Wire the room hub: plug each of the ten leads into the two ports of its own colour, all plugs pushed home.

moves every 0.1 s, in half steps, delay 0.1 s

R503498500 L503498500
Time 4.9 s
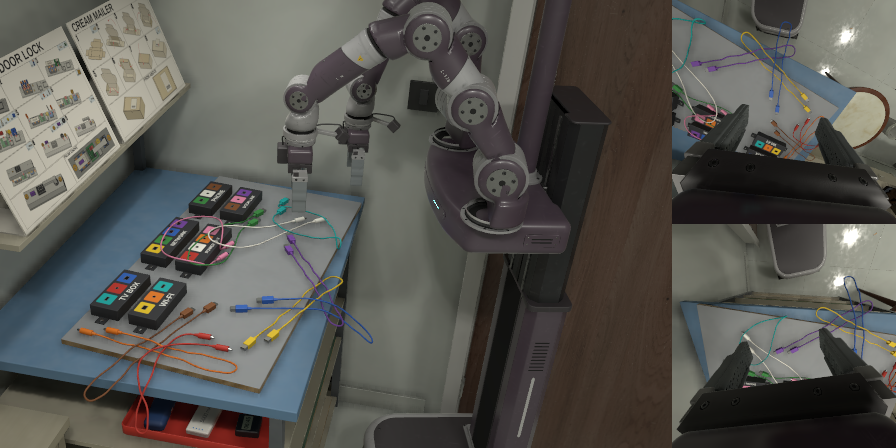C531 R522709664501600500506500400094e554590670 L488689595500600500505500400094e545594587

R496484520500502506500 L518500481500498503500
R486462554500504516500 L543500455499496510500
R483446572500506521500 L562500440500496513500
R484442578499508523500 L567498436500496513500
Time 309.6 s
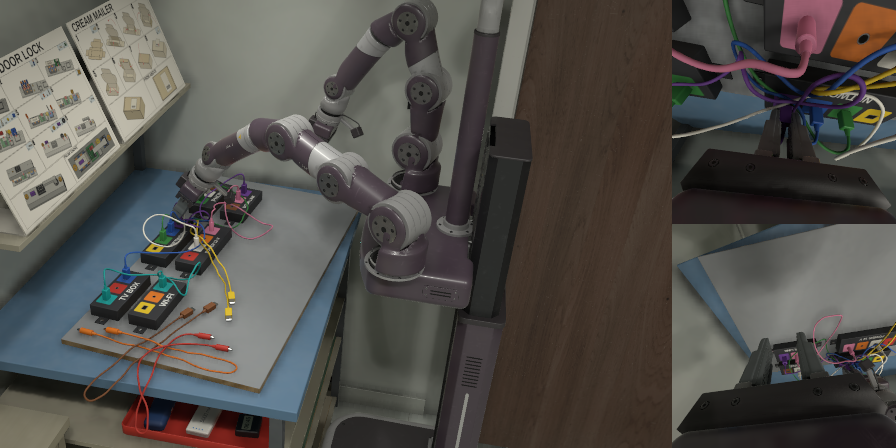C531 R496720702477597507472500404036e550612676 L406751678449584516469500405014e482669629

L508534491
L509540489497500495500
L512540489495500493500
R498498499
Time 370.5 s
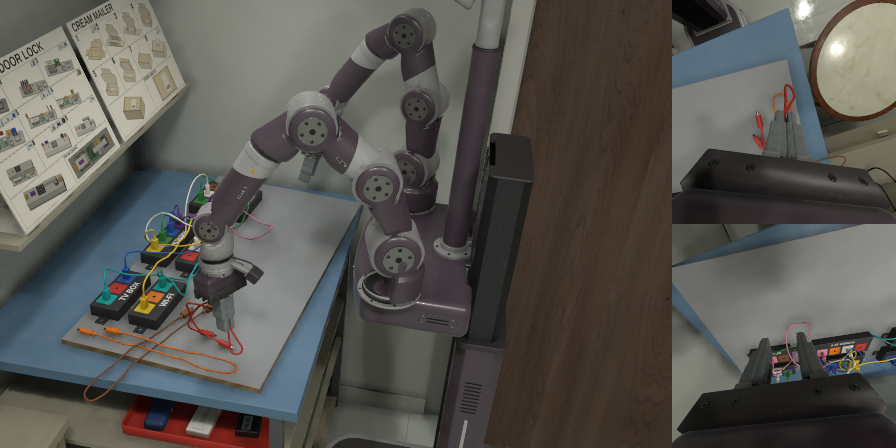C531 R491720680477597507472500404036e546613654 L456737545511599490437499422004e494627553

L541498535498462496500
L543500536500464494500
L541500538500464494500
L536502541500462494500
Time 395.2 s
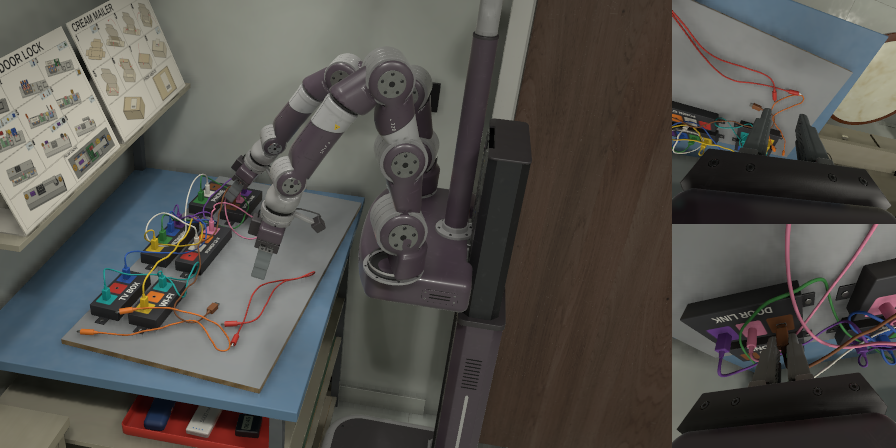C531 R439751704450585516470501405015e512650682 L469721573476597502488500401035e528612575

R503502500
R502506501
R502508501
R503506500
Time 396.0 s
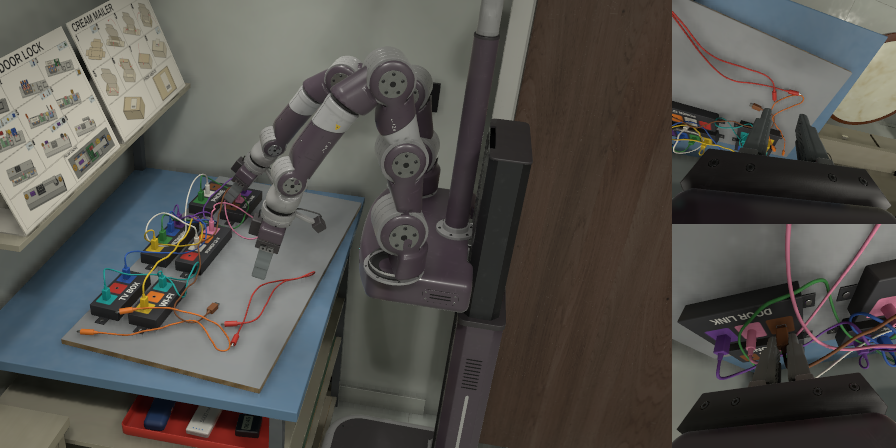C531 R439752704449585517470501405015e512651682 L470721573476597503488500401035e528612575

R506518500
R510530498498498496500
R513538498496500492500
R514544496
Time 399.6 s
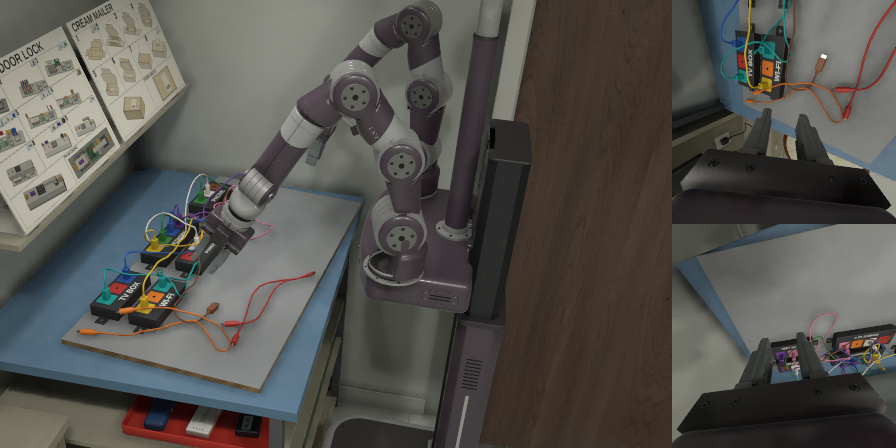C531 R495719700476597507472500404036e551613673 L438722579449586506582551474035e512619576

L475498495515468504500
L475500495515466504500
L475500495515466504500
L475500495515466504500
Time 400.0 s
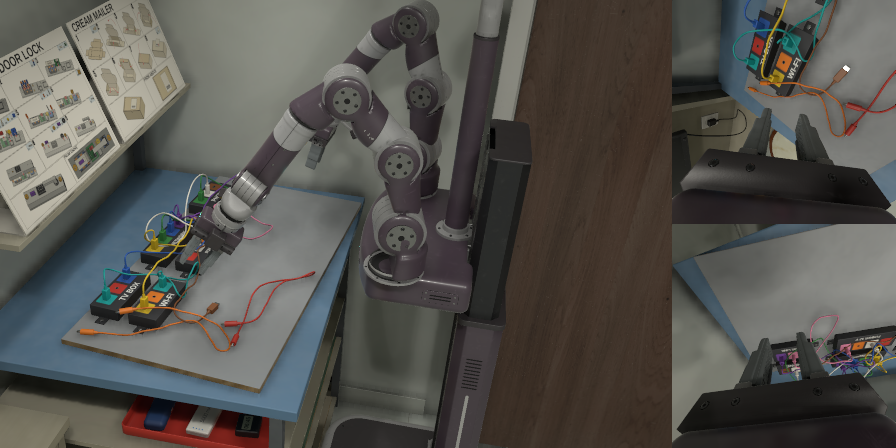C531 R495720700476597507472500404036e551613674 L432722578445584502584555502035e509622576

L475500495516466503500
L475500495516466503500
L475502495515468504500
R503500500 L477502496516468506500
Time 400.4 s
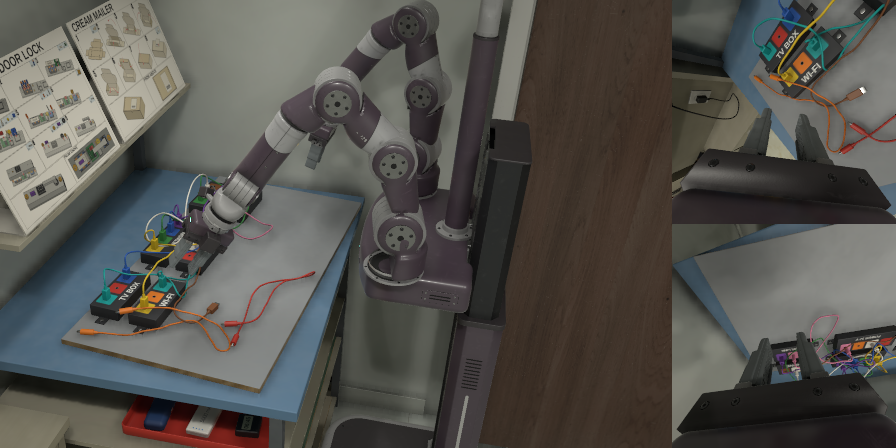C531 R495720700476597507472500404036e551613674 L426723577444583498578554530035e505623577

L477502496517466504500
L477502496516466503500
L477504496516468503500
L477504496516468503500
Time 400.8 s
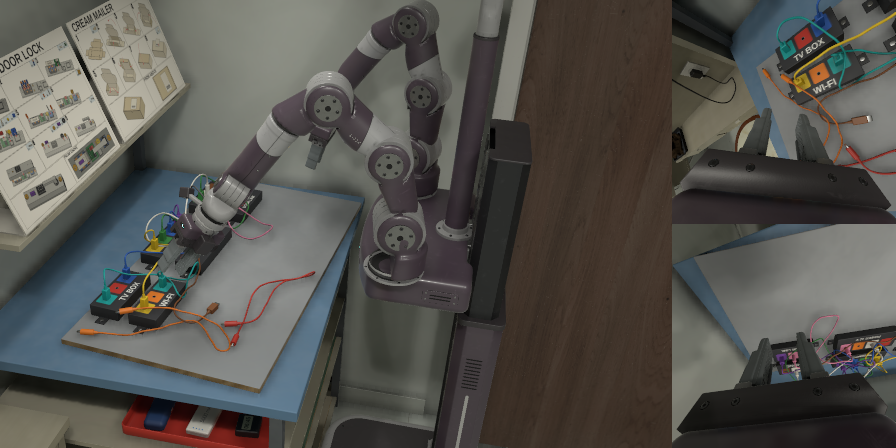C531 R495720700476597507472500404036e551613674 L421724576443582493565551556035e500626578

L479504497517468504500
L477504499517468504500
L479504500519468503500
L479504500517468501500
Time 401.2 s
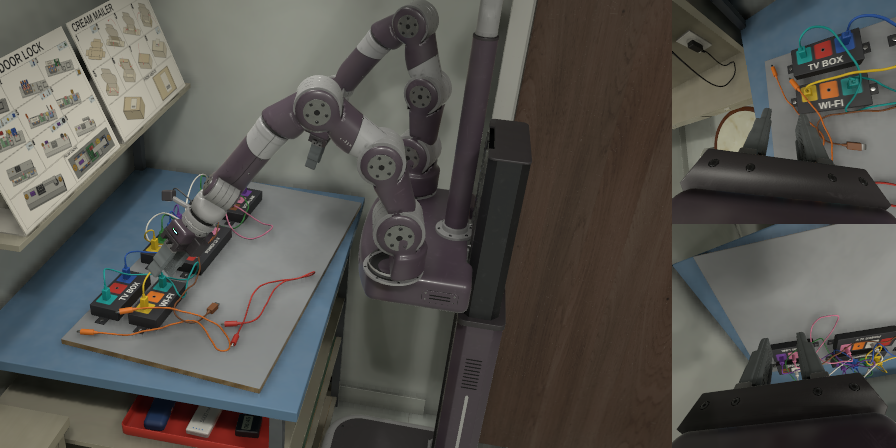C531 R495720700476597507472500404036e551613674 L415726576443581490548543577035e496629579

L479506500517466501500
L479506503519468503500
L479504503519468503500
L480506504519468503500
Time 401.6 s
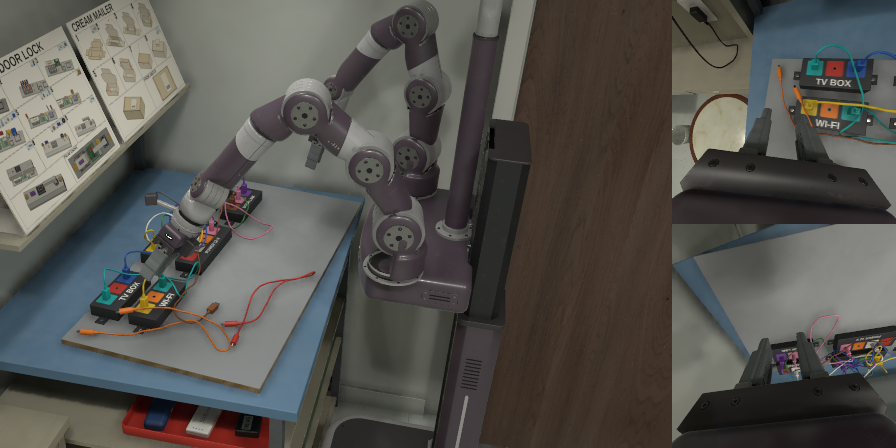C531 R495720700476597507472500404036e551613674 L410728576445582487526531591035e491631580

L478508507519468503500
L479508509520468501500
L479508509520470501500
L480508512520470501500
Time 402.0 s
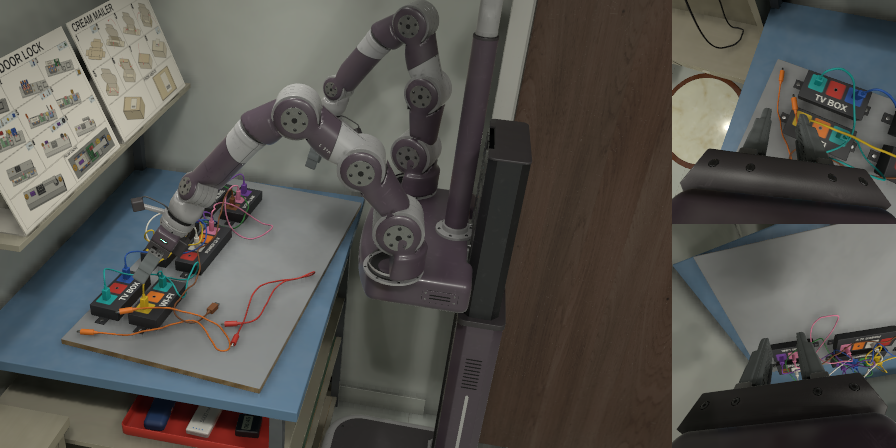C531 R495720700476597507472500404036e551613674 L405730577447584486502517599035e486634581

L478508513520468501500
L481514513520470501500
L491544508512484502500
L499574502
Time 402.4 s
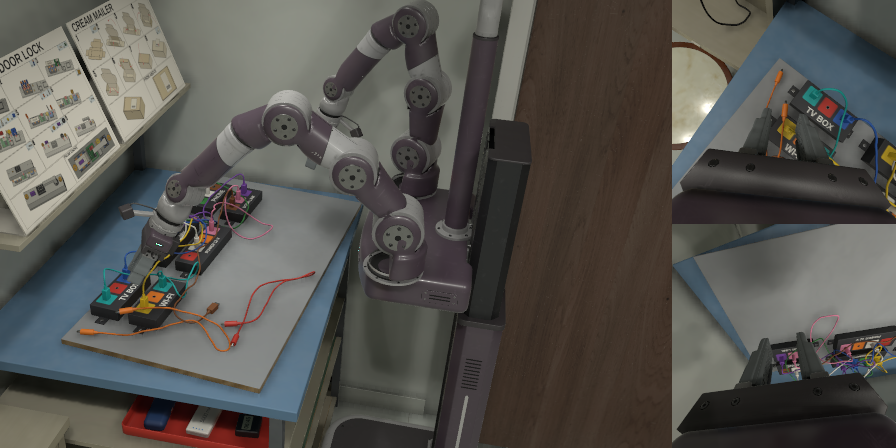C531 R495720700476597507472500404036e551613674 L400733580450586487478502598035e482638582

L503572500
L503554500
L503530500500500500500
hold
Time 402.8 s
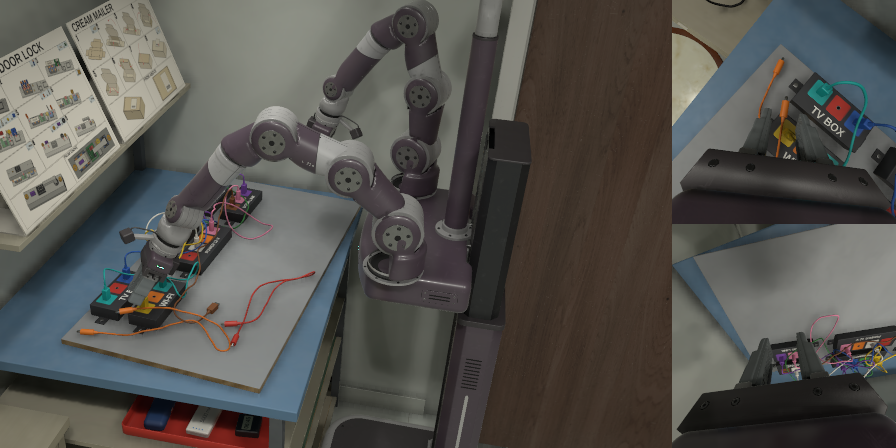C531 R495720700476597507472500404036e551613674 L400747581450586488476500597036e476647583

hold
hold
hold
L488510495499502502485
L475520495
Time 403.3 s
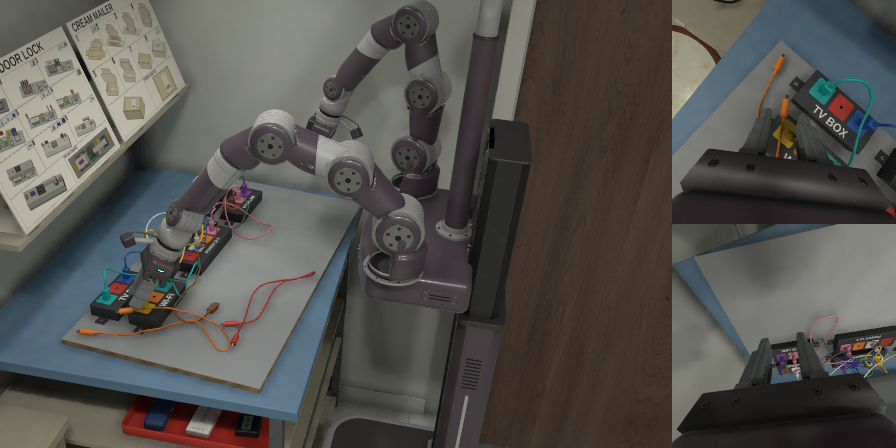C531 R495720700476597507472500404036e551613674 L400749581450586488476500597036e476648583

L475526495499502502500
L481528494
L491518495
L498508499
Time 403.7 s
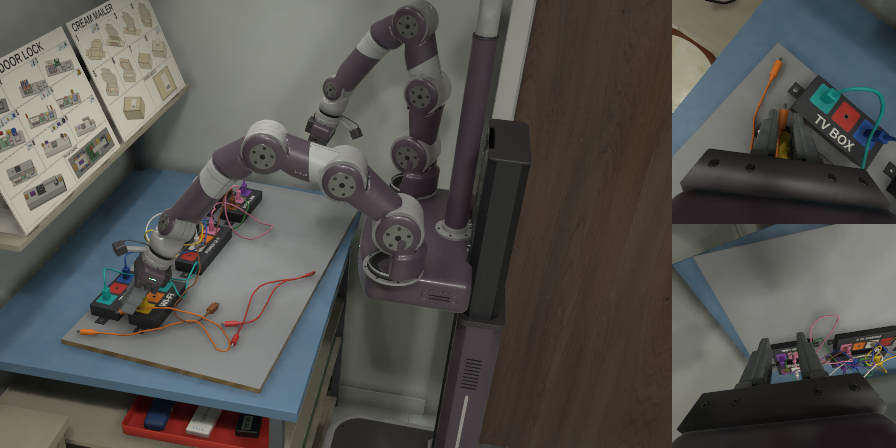C531 R495721700476597507472500404036e551613674 L395754580450585488477500597021e472655582

R503498500
hold
hold
L501500498500500500479
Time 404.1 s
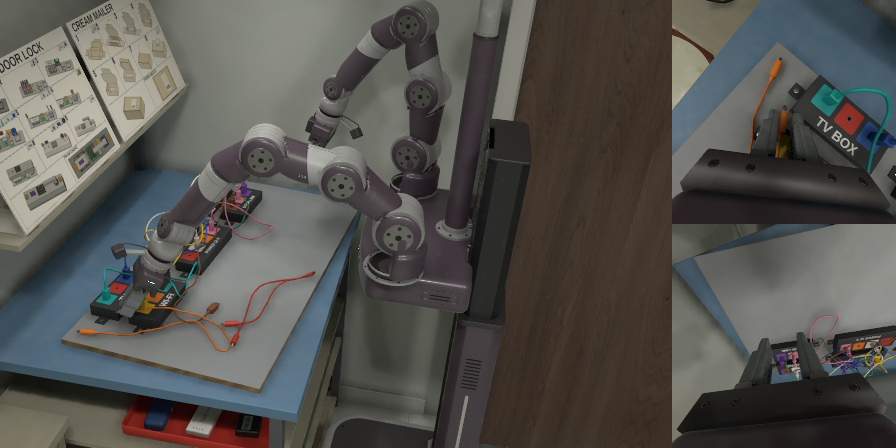C531 R495720700476597507472500404036e551613674 L394755580449585488477500597021e471656582

hold
hold
L507502501
hold
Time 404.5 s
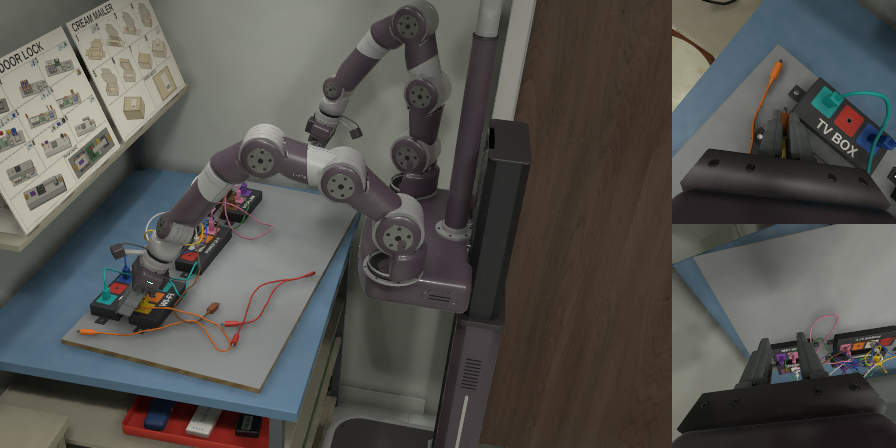C531 R495720700476597507472500404036e551613674 L394755579449585488477500597011e471656582

hold
L507482501
L507462504498504499500
L512440513493516499500
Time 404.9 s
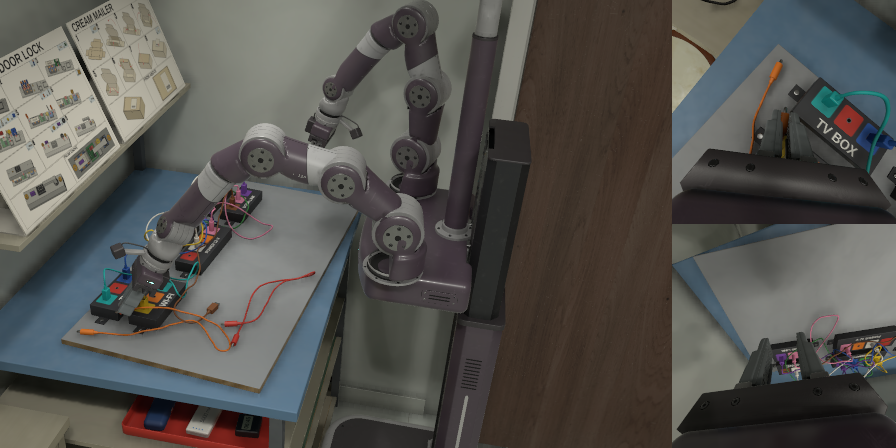C531 R495720700476597507472500404036e551613674 L394754579449585488477500597011e471655582

L523430522487526500500
L529426525484532500500
L529426525484534500500
L529432525484534500500
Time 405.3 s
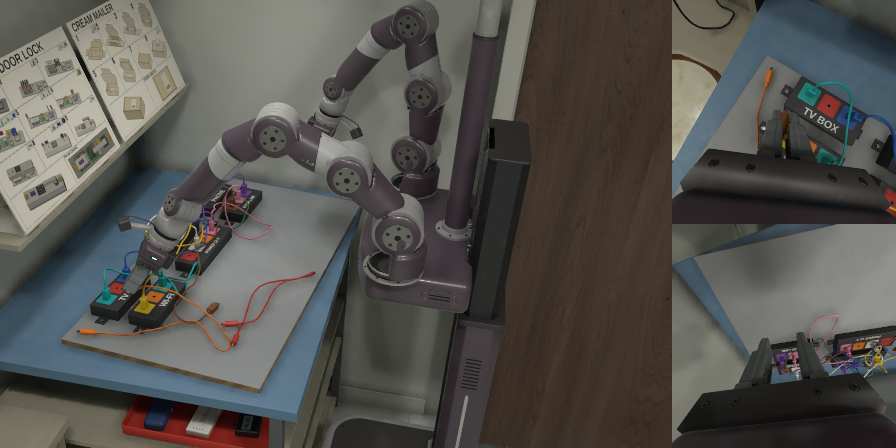C531 R495720700476597507472500404036e551613674 L398740583447584490494509599011e478643583

L529442525483534501500
L528464526482534500500
L528486526482532500500
L526498525483532501500
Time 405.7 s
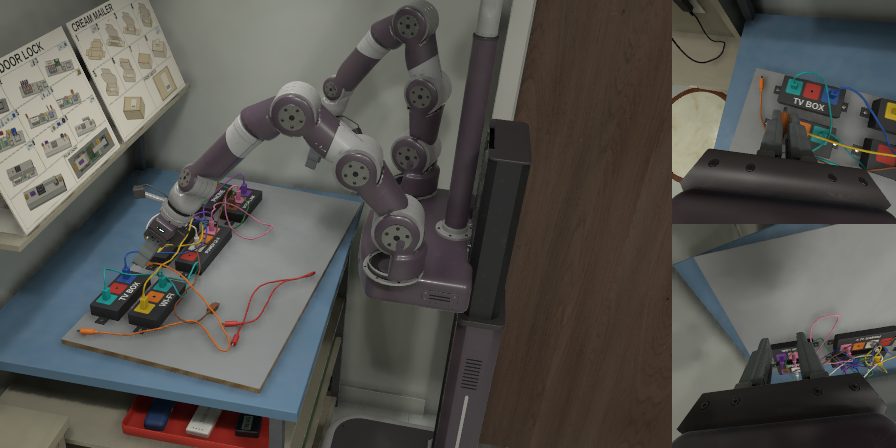C531 R495720700476597507472500404036e551613674 L404728589444583493519522596011e487634585

L528498526483534501500
L529498525482532503500
L527498523482532503500
L526498525482532503500
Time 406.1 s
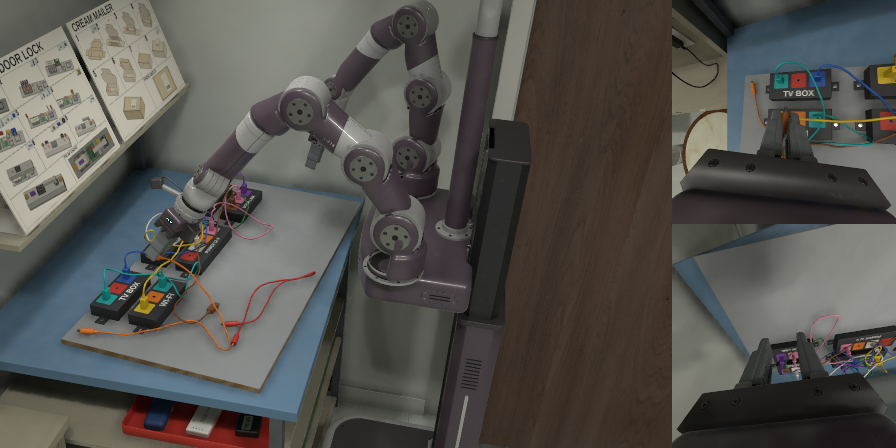C531 R495720700477597507472500404036e551613674 L409728595442581495541535584011e491632587

L526498525482532503500
L525498526482532503500
L523500525482530503500
L523498525482530503500
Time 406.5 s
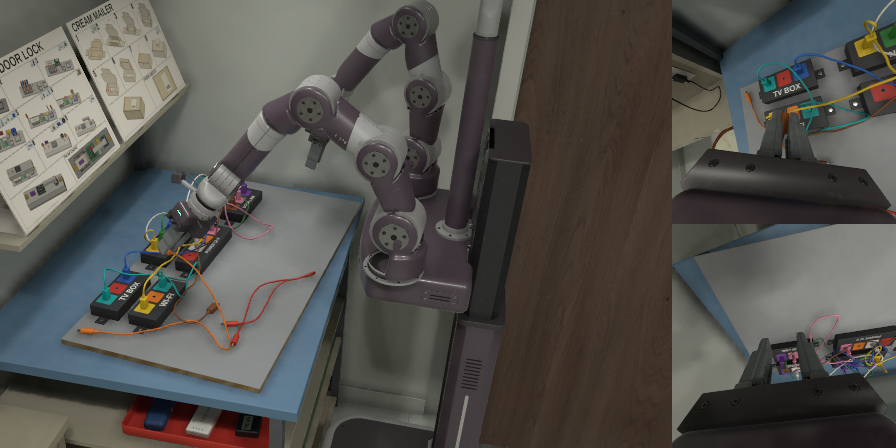C531 R495720700476597507472500404036e550613674 L414728600439579498559547566011e496632589

L523498525480532504500
L523498525480532504500
L520498525480530504500
L519498527479530503500
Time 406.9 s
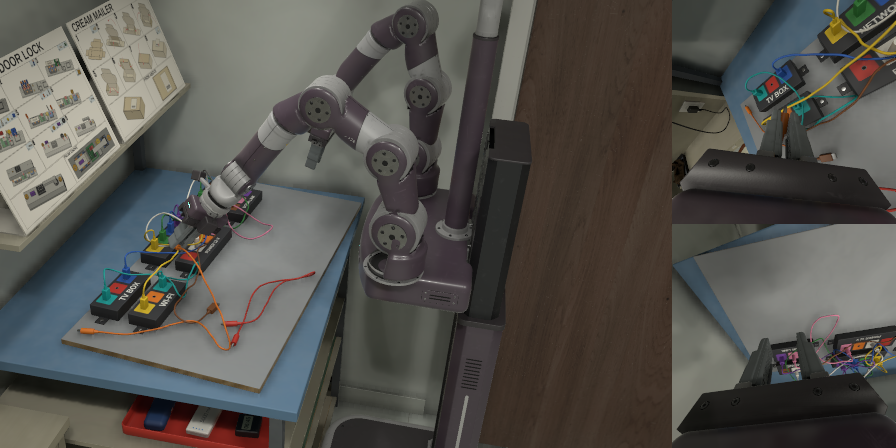C531 R495720700476597507472500404036e550613674 L419728606436577501570558542011e500632590

L519498527480530504500
L519496527479530506500
L518498526479530506500
L516498527480530504500
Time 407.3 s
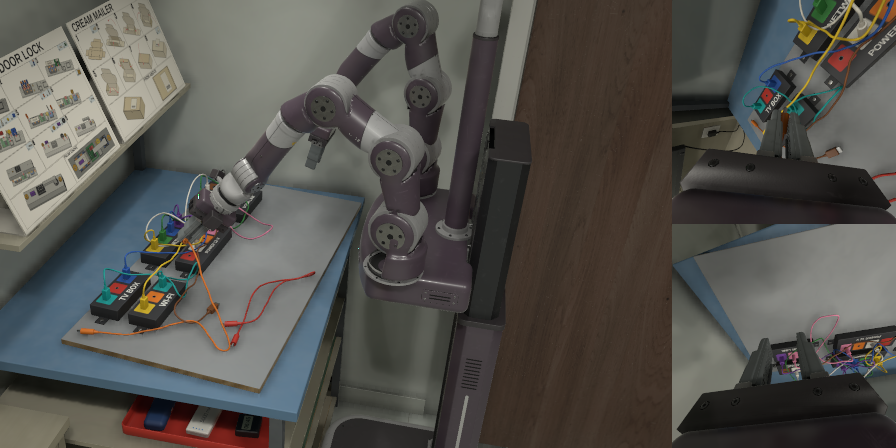C531 R495720700476597507472500404036e550613674 L423727612434575504575565515011e503632592

L515498529479530506500
L514498527479528506500
L514498527479528506500
L514496527478528507500
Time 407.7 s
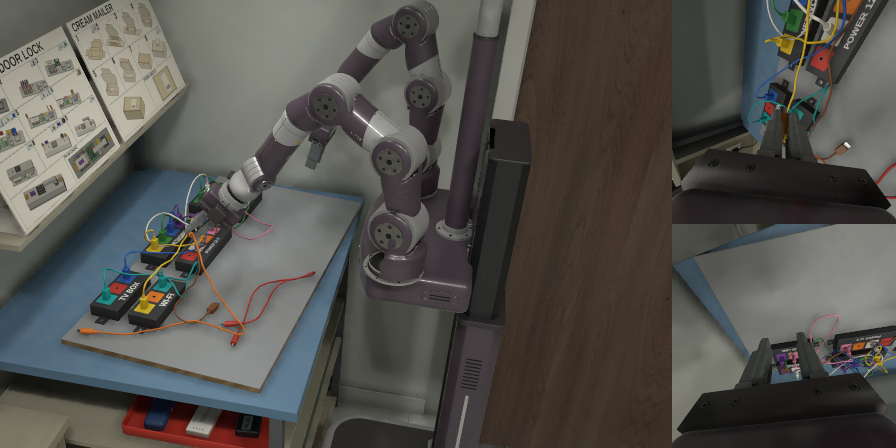C531 R495720700476597507472500404036e550613674 L426727619432573507572568487011e505632594

L514498527478528507500
L512498529478528507500
L512496529478530507500
L512496529478528507500
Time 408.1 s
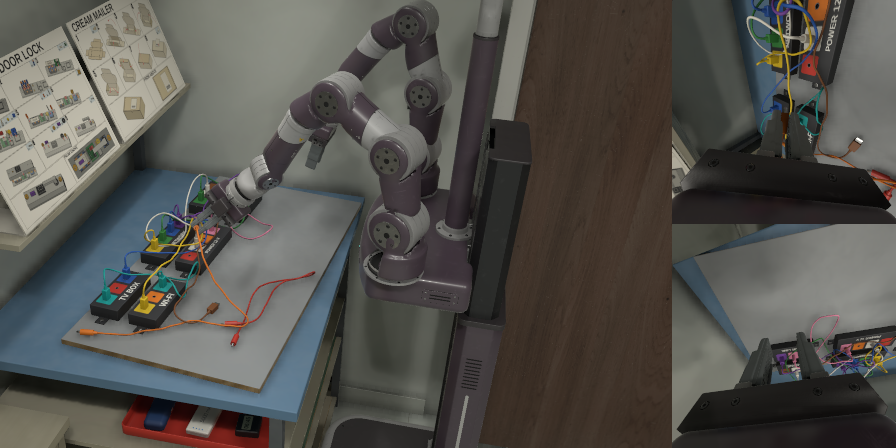C531 R495720700476597507472500404036e550613674 L429727625430570509562567460011e506632597

L509498529478528507500
L509498529477528509500
L509496529478528510500
L508496531478526510500
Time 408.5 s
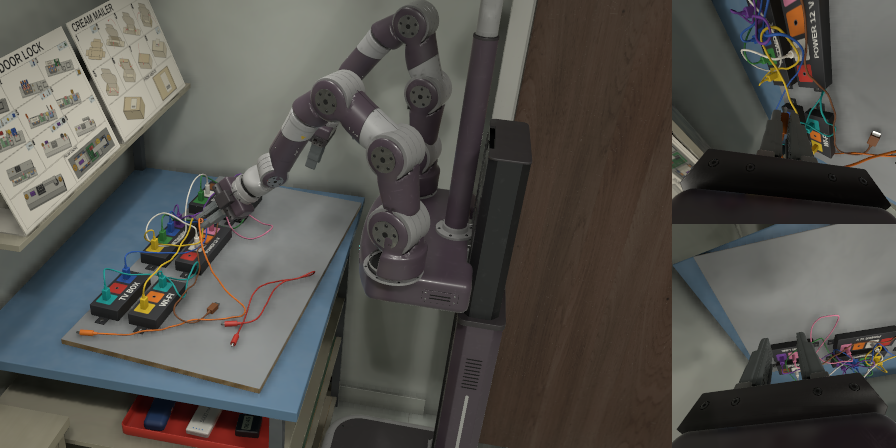C531 R495720700476597507472500404036e550613674 L431727632428568512547561437011e506632601

L508498531477526509500
L509498529477526509500
L509496529477526509500
L508498528477526509500
